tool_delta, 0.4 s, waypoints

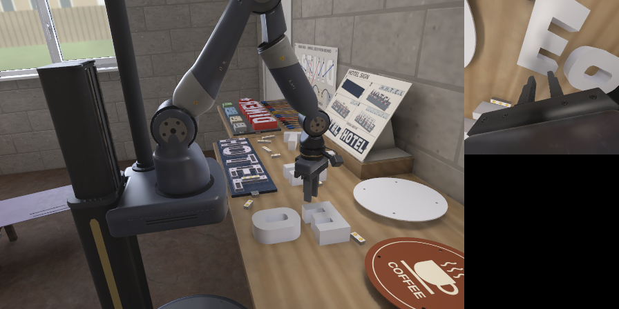R 194 466 784, 0 100 0, -66 0 -75, 27. Base. Camera 540, -3 38 92, 100 7 0

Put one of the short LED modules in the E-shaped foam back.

R661532508500500557500 B500500500
